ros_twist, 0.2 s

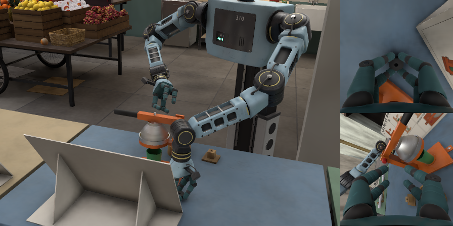R 396 -64 210, 52 81 -26, 25 -44 -87, 32, tips 18 -24 131, 19 24 131, -19 24 131, -19 -24 131. L 555 187 17, 0 0 -100, 98 -18 0, 5, tips 19 11 129, 19 -11 129, -19 -9 129, -19 9 129. Base. Camera 1237 859 719, -63 -67 -40, -74 67 3

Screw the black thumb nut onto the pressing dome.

right_twist: {linear: {x: 0.000, y: 0.000, z: 0.000}, angular: {x: 0.00, y: 0.00, z: 0.00}}
right_gripper: {position: 0.032}
right_thumb: {thumb_x: 0.000, thumb_y: 0.000, thumb_z: 0.000}
right_index: {index_x: 0.000, index_y: 0.000, index_z: 0.000}
right_middle: {middle_x: 0.000, middle_y: 0.000, middle_z: 0.000}
right_ring: {ring_x: 0.000, ring_y: 0.000, ring_z: 0.000}
left_twist: {linear: {x: 0.001, y: -0.001, z: 0.021}, angular: {x: -0.04, y: 0.02, z: 0.10}}
left_gripper: {position: 0.000}
left_thumb: {thumb_x: 0.001, thumb_y: -0.021, thumb_z: -0.007}
left_index: {index_x: 0.000, index_y: 0.038, index_z: -0.021}
left_middle: {middle_x: 0.000, middle_y: 0.027, middle_z: -0.014}
left_ring: {ring_x: 0.000, ring_y: -0.032, ring_z: -0.014}
cmd_vel: {linear: {x: 0.000, y: 0.000}, angular: {z: 0.00}}
